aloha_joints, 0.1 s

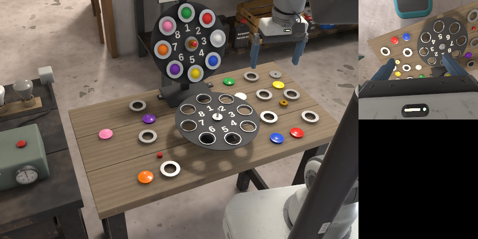R joints -6 -9 119 0 70 6, 396 34 308, 0 0 -100, 0 100 0, 110. Torso joints 451. Camera -356 446 847, 72 -15 -68, -18 -98 2
[-0.102, -0.151, 2.068, 0.000, 1.224, 0.102, 1.00, 0.451]

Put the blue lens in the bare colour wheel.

[-0.102, -0.151, 2.068, 0.000, 1.224, 0.102, 1.00, 0.451]
